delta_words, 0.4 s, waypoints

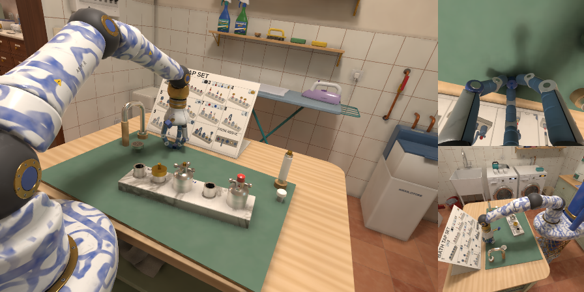R -110 414 818, 0 100 1, -78 0 63, 18, tips 0 -16 147, 16 10 147, -14 8 147. Base. Camera 440, 6 44 90, 99 -13 0

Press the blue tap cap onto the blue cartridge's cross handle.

R down 1 close 17t500508497i490495495m508495495 B500500500
